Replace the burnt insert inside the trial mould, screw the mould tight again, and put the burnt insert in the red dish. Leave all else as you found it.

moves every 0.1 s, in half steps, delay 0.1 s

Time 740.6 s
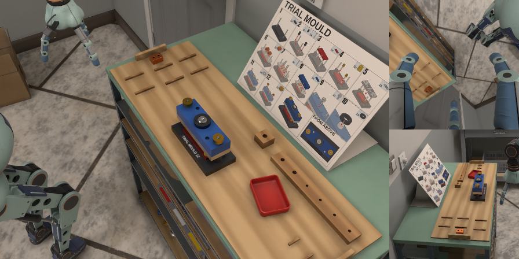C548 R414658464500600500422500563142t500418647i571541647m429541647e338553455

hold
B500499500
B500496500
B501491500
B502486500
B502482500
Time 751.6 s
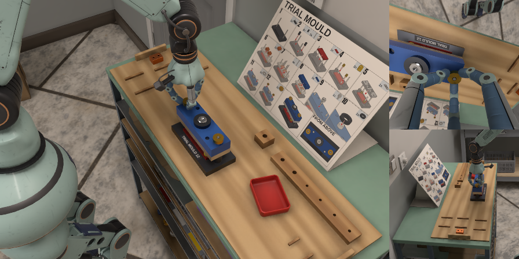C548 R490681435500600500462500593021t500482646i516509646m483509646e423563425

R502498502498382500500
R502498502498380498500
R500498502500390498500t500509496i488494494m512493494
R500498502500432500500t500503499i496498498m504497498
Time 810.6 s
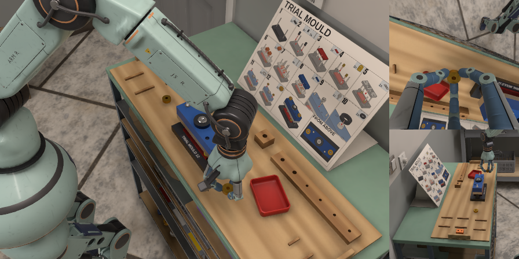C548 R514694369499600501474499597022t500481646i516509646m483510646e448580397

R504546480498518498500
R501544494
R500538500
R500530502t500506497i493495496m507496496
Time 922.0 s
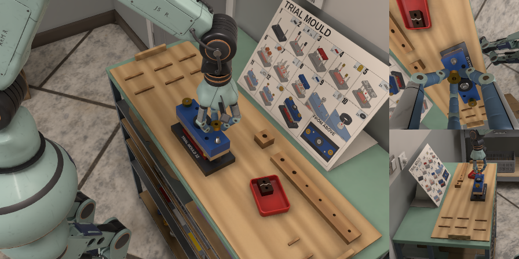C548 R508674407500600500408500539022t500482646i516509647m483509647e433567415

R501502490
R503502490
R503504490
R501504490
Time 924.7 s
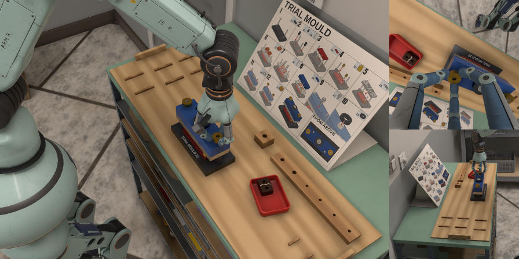C548 R508680402500600500475500597022t500482646i516509647m484510647e436569413

R500500500500618500500
R500500500500618500500i487496494m513493493
R500500500500620500500
R500500500502620500500
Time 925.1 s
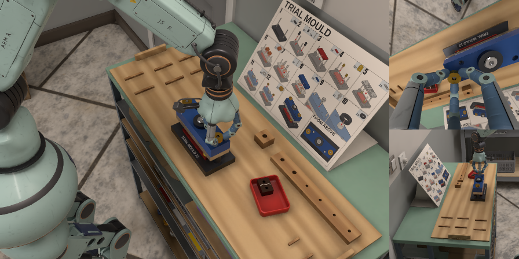C548 R508680402500600500559500580022t500482646i517509647m484510647e436569413

R500500498502620500500
R500500498500620500500
R500500500500618500500t500507497i486496494m512492494
R500500500500618500500
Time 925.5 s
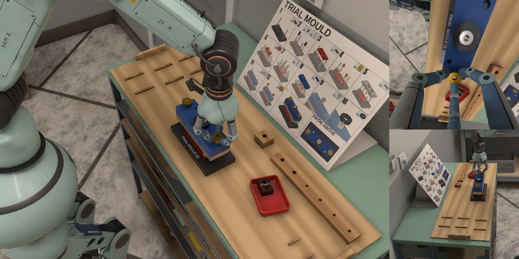C548 R508680403500600500600500503022t500482646i517509647m484510647e436569413

R500500498500618500500
R500500498500618500500
R500500498500618500500
R500500498500618500500
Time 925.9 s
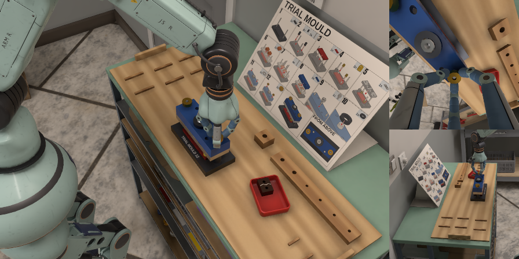C548 R509680403500600500566500425022t500482646i517509647m484510647e436570413

R498500498500620500500
R498500498500620498500
R498500500500620498500
R498500500500618500500
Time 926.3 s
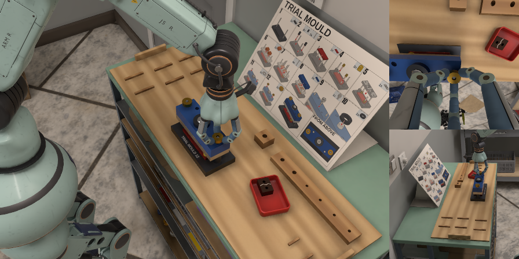C548 R509680402500600500481500402022t500481646i517509647m484509647e436569413

R498500500502618500500
R498500500500618500500
R498500500500618500500
R500500500500610500500t500506498i489498496m509495496
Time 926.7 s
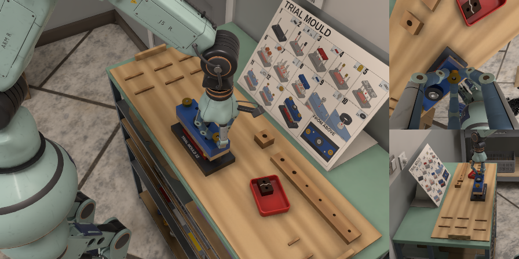C548 R509680402500600500412500453022t500481646i516509647m484509647e436569413

R500500500500568500500t500502500i496499499m503498499
R500500500500516500500t500499500i501500500m499500500
R498500500500454500500t500497500i503501500m498501500
R498502500500406500500t500495500i504502500m496502500
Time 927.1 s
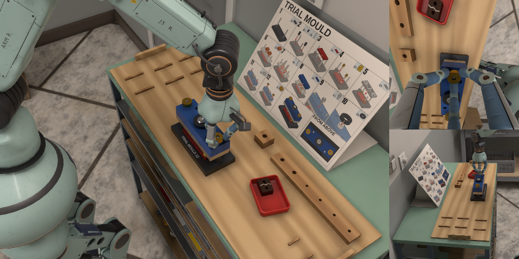C548 R509680402500600500401500485025t500480647i518509647m482510647e436569413

R500502500500384500500
R500500500500382500500i503502500m497502500
R500500500500384500500
R500500500500382500500
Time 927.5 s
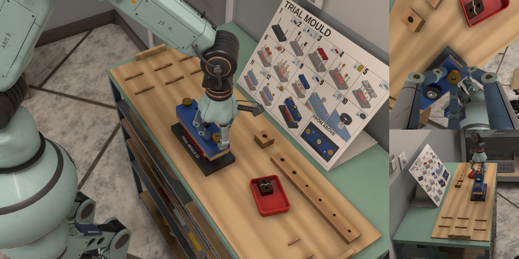C548 R508680402500600500437500423032t500476647i521511647m479511647e436569413

R500500500500382500500i500501500
R500500500500382500500
R500500500500382500500
R500500500500382500500
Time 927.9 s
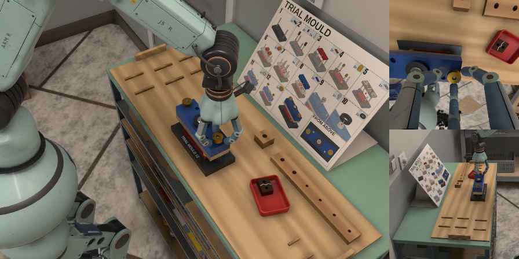C548 R508680402500600500521500402034t500475647i522512647m478512647e436569413

R500500500500382500500
R500500500500384500500
R500500500500384500500
R500500500498382500500
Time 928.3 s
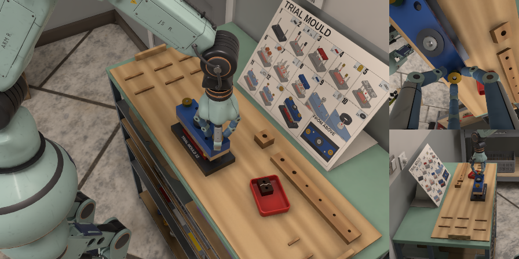C548 R508680402500600500594500465034t500475647i521512647m478512647e436569413

R502500500498382500500
R500500500500384500500
R500500500500382500500
R500500500500380500500
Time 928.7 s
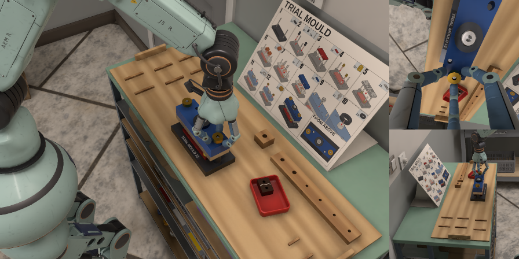C548 R508680402500600500587500550034t500475647i521512647m478512647e436569413

R500500500500380500500
R500500500498384500500
R500500500498384500500
R500500500500380500500
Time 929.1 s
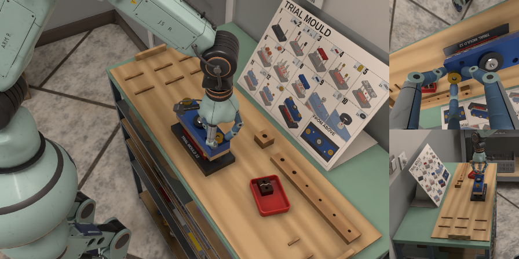C548 R508680402500600500515500599034t500475647i521512647m478512647e436569413

R500500500500380500500
R500500500498382500500
R500500500498382500500
R500500500500390500500t500505500i495497500m506497500
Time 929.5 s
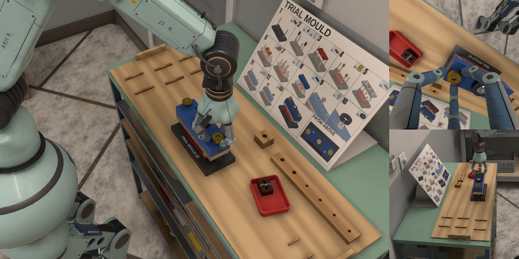C548 R508680402500600500432500574034t500475647i521512647m478512647e436569413

R500500500500430500500
R500500500500474500500t500505500i495497500
Rt500501500i495497500
Ri497498499m501500499
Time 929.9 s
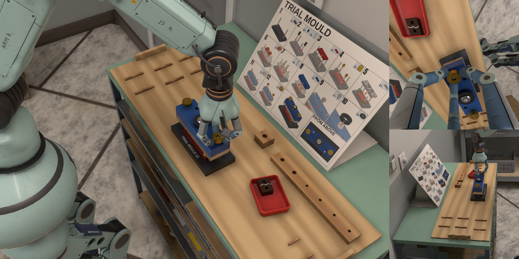C548 R509680402500600500408500539025t500479647i517510647m482510648e436570413

Rt500505498i495497497m506497497
Rt500508496i492495495m511494495
R500500500500508500500t500508497
R500498500500550500500m510495496
R500498500500594500500m509495496
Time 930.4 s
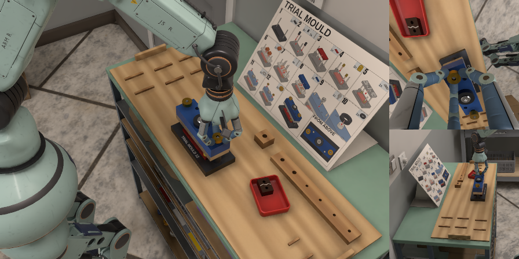C548 R509680402500600500409500541023t500480646i516509647m483509647e436570413

R500500500500616500500i491496496m509494496
R500500500500618500500t500508496i489496495m510493495
R500498500500620500500t500509496i488495494m511492494
R500498502500618500500
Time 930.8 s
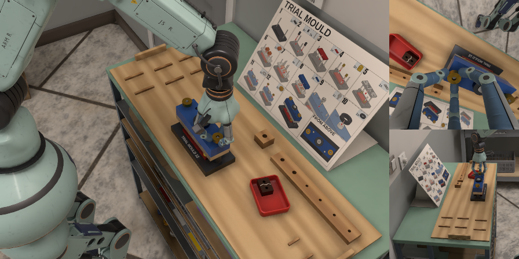C548 R509680402500600500476500597022t500481646i516509647m484510647e436570413

R500500502500618500500i488495494
R500498500502618500500
R500498500502618500500
R500498500500620500500
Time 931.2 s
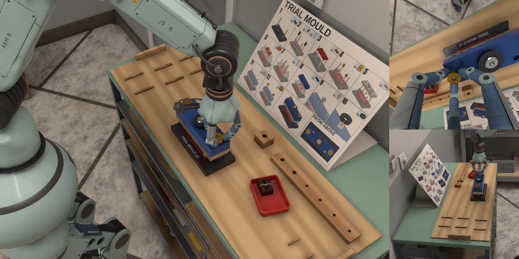C548 R509680402500600500560500580022t500481646i516509646m484509647e436570413

R502498500500620500500
R502498500500618500500
R502498500500618500500
R502500500500620500500
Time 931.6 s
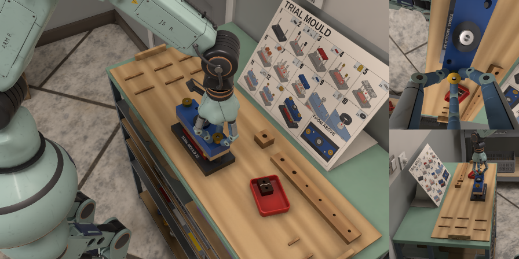C548 R509680403500600500599500515022t500481646i516509646m484509647e436570413

R500498500500620498500
R500498500500620498500
R502500498500620500500
R502498498500618500500
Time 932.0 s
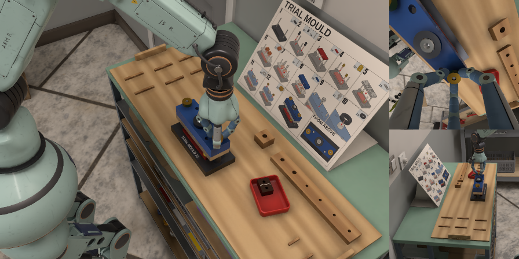C548 R509681403500600500573500432022t500481646i516509646m483509647e436570413

R500498498500618498500
R500498498500620498500
R500498498500620500500
R500498500500618500500
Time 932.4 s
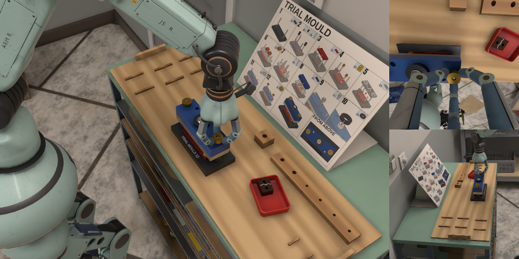C548 R509681402500600500482500402022t500480647i516509646m483509647e436570413

R500498500500620500500
R500498498500620500500
R500498498500620500500
R498498500500610498500t500507497i491497496m508494496
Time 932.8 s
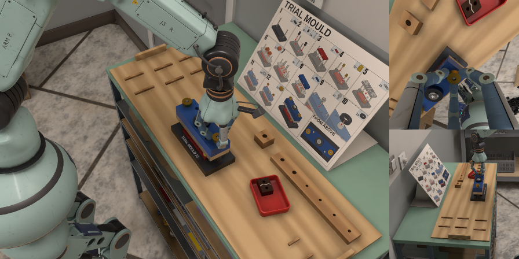C548 R509681402499600500418500443022t500480646i516509646m483509647e437570413

R498498500500568498500t500502499i497499499m503498499
R500498500500514500500t500499500i501500500m499501500
R500500500500452502500t500497500i503501500m497502500
R500500500500406500500t500495500i504502500m496502500
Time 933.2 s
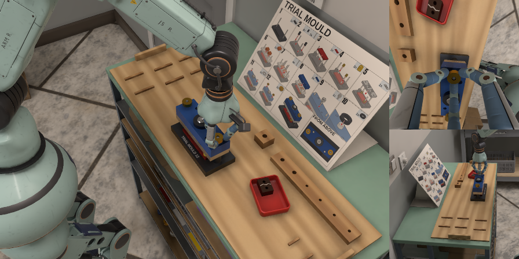C548 R509680402500600500401500485025t500479647i517510647m481510647e436570413

R500500500500386500500t500496500
R500500500498382500500t500498500
R500500500498382500500i502501500
R500500500500380500500i501501500
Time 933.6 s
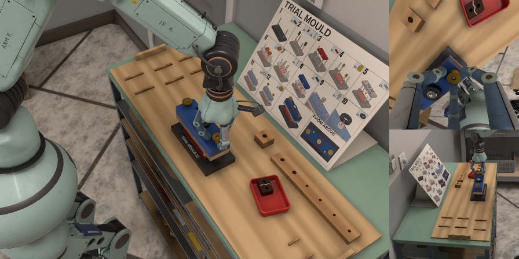C548 R509680402500600500446500416033t500475647i520511647m478512647e436570413

R500500500500384500500m500501499
R500500500500382500500
R500500500500380500500
R500500500500382500500
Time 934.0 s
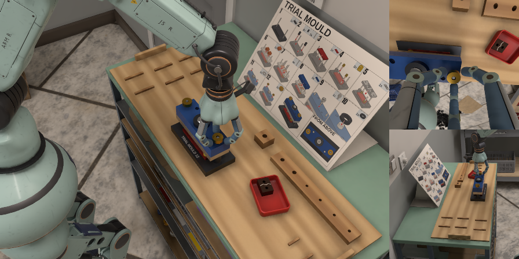C548 R509680402500600500532500405034t500475647i521512647m478512646e436570413

R500500500500384502500
R500500500500382502500
R500500500500380500500
R500500500500382500500
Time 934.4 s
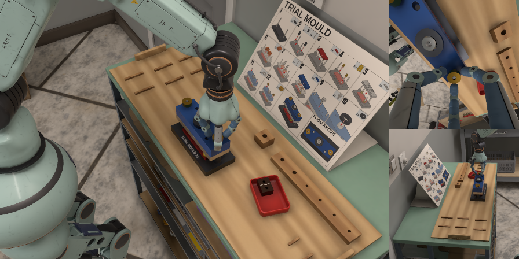C548 R509680402500600500594500465034t500475647i521512647m478513646e436570413

R500500500500382500500
R500500500500382500500
R500500500500382500500
R500500500500380500500
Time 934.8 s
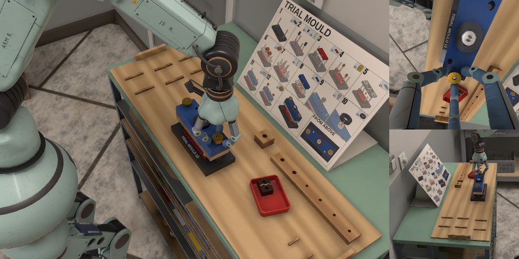C548 R509680402500600500592500540034t500475647i521512647m478513646e436570413

R500500500500380500500
R500500500498382500500
R500500500498382500500
R500500502500384500500
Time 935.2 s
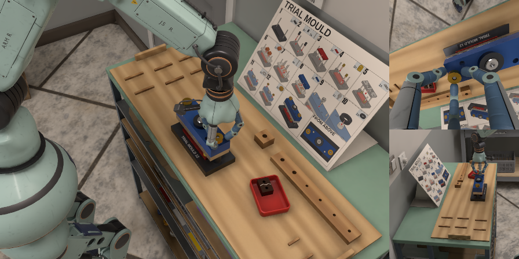C548 R509680402500600500525500597034t500475647i521512647m478513646e436570413

R500500500500382500500
R500500500500382500500
R500500500500382500500
R500500500500390500500t500505500i495498500m504498500
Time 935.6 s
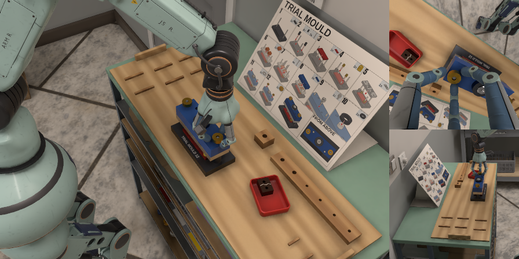C548 R509680402500600500432500574034t500475647i521512647m478513646e436570413

R500500500500430500500
R500500500500474500500t500505500i495497500m504498500
Rt500505500i495497500m504498500
Rt500503500i500499500m504498500
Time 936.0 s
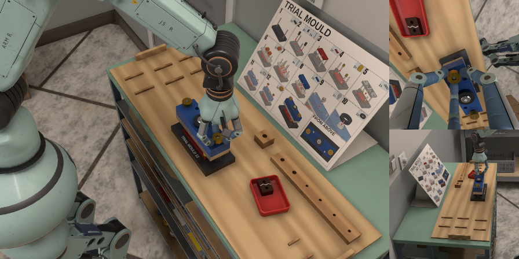C548 R509680402500600500408500539025t500480647i517510647m482511646e436570413

Rt500502499i497498498m502498499
Rt500505497i492495496m506496497
R500500500500508500500t500507497i490494495m507495496
R500500500500550500500i491495496
R500500500500594500500i492495496
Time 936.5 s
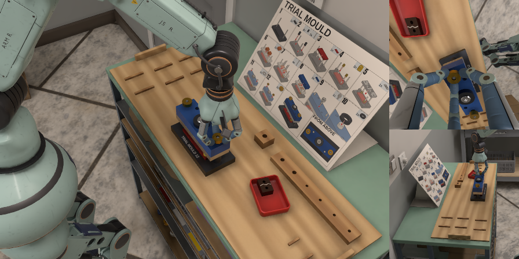C548 R509680402500600500409500541023t500481647i516510647m483510646e436570413

R500500500500614500500i491495496
R500500500500616500500t500507497i490494495m508495496
R500500500500620500500t500508496i489494494m509494495
R500500500500618500500t500509496i489493494m509493495
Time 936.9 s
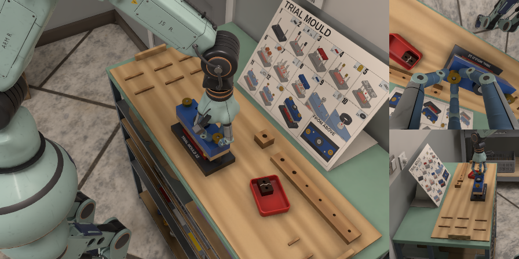C548 R509681403500600500475500597022t500481647i516510647m484510646e436570413

R500500498500620500500
R500500498500620500500
R500500500500618500500
R500500500500620500500
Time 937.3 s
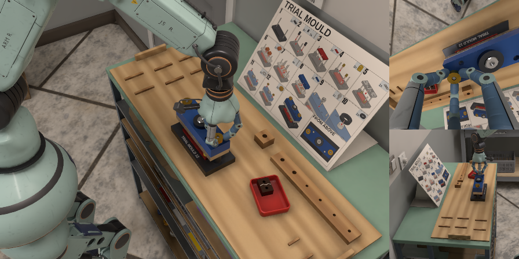C548 R509681403500600500560500580022t500481646i516510646m484510646e436570413

R500500498500618500500
R500500498500618500500
R498500500500616500500
R498500500500620498500
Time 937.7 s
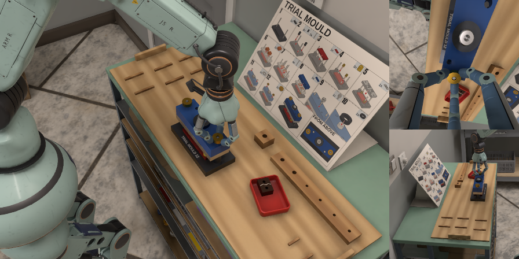C548 R509681403500600499600501504022t500481646i516509646m484510646e436570413

R498500500500620498500
R500500500502618500500
R500500500502620500500
R500500500500620500500
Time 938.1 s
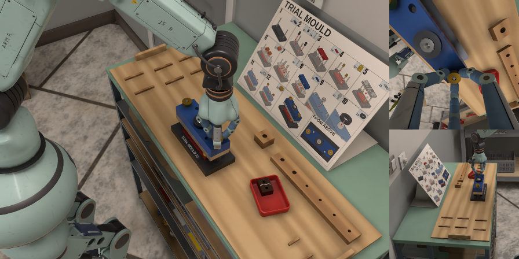C548 R509681402500600500565500424022t500481646i516509646m484510646e436570413

R500500500500618500500
R500500500500620500500
R500498500500620500500
R500498500500618500500
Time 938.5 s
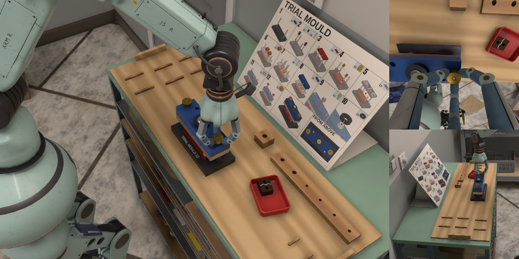C548 R509681402500600500482500402022t500481646i516509646m484510646e436570413

R500500500500618500500
R500500500500620500500
R500500500500620500500
R500500500500610500500t500506497i492495496m506494496
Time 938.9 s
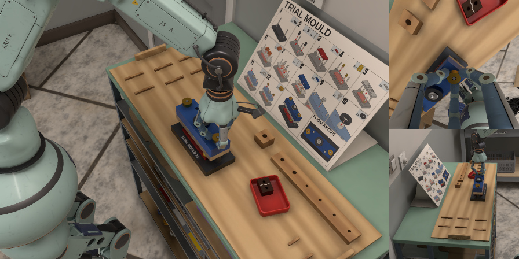C548 R509681402500600500418500443022t500481646i516509646m484510646e437570413

R500498500500568500500t500502499i497498499m502498499
R500498500498516500500t500499500i501501500m499501500
R500500500498454500500t500497500i503502500m498502500
R500500500500406500500t500496500i504502500m496502500
